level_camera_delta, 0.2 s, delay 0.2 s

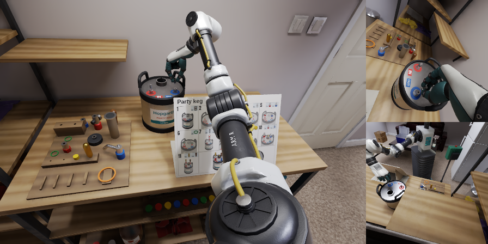R -7 353 680, -1 100 0, -98 -1 21, 2, tips 15 37 124, 24 55 126, 6 54 125, -10 41 61, -21 40 56. Base. Head -56 38. Camera 609, 5 65 75, 100 -7 0

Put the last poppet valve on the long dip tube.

R502511501500500499498t502504499i499496498m500498499r500500501l500500499 B500500500
